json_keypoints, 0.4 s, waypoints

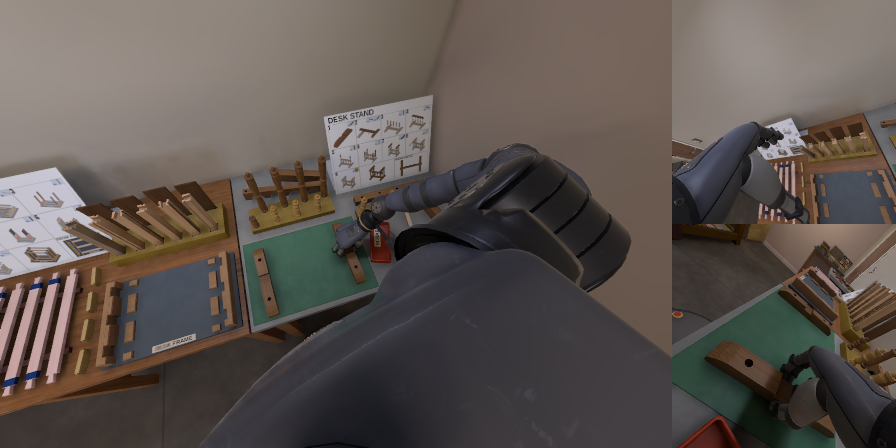R 316 -283 16, 0 1 -100, 34 94 1, 29, tips 15 24 124, 23 68 125, 7 68 125, -10 43 56, -22 42 51. L 562 217 616, 0 0 -100, -100 0 0, 96, tips 15 12 123, 21 -106 124, 4 -106 125, -13 -107 122, -28 -104 102. Base. Head -41 62. Camera 100 -43 800, 36 -31 -88, -65 -76 0
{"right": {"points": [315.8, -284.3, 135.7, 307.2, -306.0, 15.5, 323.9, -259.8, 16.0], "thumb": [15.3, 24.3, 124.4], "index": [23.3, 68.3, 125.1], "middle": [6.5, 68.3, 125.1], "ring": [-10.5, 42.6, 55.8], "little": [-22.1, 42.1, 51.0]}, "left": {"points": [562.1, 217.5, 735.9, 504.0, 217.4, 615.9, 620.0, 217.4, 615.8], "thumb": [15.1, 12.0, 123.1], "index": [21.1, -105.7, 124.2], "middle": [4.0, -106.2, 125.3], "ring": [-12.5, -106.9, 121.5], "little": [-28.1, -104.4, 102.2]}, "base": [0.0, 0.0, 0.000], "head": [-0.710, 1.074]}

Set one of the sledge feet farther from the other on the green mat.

{"right": {"points": [314.7, -283.8, 135.1, 304.6, -309.9, 14.8, 324.3, -255.2, 15.3], "thumb": [15.2, 19.4, 124.6], "index": [23.5, 73.8, 125.3], "middle": [6.6, 73.8, 125.3], "ring": [-10.7, 42.9, 55.5], "little": [-21.2, 40.7, 52.2]}, "left": {"points": [562.7, 217.1, 735.9, 504.7, 217.0, 615.9, 620.7, 217.0, 615.9]}, "base": [0.0, 0.0, 0.001], "head": [-0.708, 1.073]}
